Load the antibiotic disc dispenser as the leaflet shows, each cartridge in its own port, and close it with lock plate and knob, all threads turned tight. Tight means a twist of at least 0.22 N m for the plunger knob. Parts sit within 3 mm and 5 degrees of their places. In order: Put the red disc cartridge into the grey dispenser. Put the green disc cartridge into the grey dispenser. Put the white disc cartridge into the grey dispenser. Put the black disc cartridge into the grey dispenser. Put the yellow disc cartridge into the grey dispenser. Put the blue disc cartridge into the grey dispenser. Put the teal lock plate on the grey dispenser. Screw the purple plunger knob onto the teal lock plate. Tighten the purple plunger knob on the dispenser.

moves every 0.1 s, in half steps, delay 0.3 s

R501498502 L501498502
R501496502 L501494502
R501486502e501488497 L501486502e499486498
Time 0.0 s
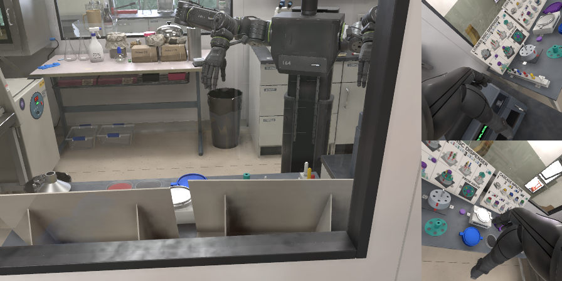C525 R502603582500600500461500408081t513490603i518589604m503590605r489590602l476588586e474558671 L618599567500600500539500592081t513510603i518411604m503410605r489410602l476412586e702561604

R499472503e499472498 L499472503e499470498
R499454503e500454500 L499454503e499452498
R500440504e500444500 L500440504e497442499
R502430503e502438499 L500430504e498438501
R501432502e502442499 L502432503e497440499
R501438502e501444497 L501438502e499442498
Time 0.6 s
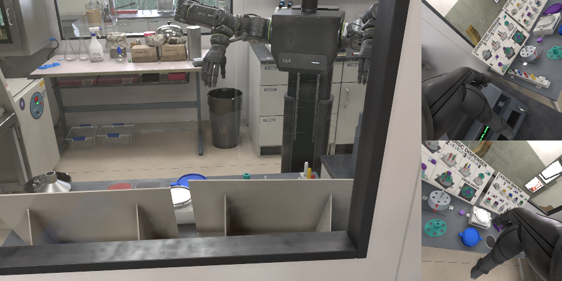C525 R502599582500600500461500408081t513490603i518589604m503590605r489590602l476588586e474555671 L618595567500600500539500592081t513510603i518411604m503410605r489410602l476412586e702558604

R501440502e501442497 L501440502e499440498
R499440503e499440498 L501442502e499440498
R499438503e500438500 L499438503e499436498
R499436503e500438500 L499436503e499436498
R501438502e501440497 L499438503e499438498
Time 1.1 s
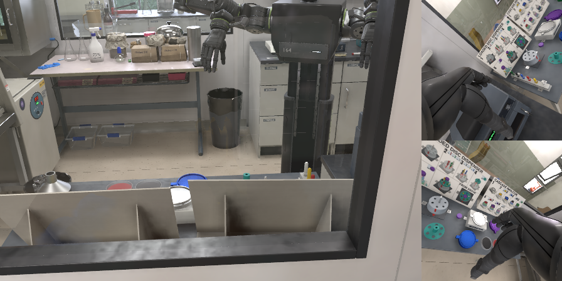C525 R502587582500600500461500408081t513490603i518589604m503590605r489590602l476588586e474543671 L618583567500600500539500592081t513510603i518411604m503410605r489410602l476412586e702546604

R501440502e501442497 L501440502e499440498
R501440502e501442497 L501440502e499440498
R502440503e500442500 L501440502e500440500
R500446504e500444500 L502446503e499442498
R500456504e499448498 L500456504e499448498
